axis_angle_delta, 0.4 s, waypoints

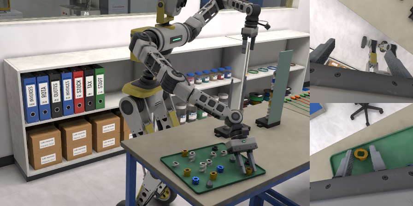R 680 -366 24, 55 -39 -74, -58 -82 0, 36. L 378 317 333, 0 0 -100, 0 -100 0, 110. Base. Camera 1030 -1572 741, -51 78 -36, 83 56 4

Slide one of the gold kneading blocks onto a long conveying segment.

right position: 0.0 0.1 0.0; gripper: 0.0
left position: 0.0 0.0 0.0
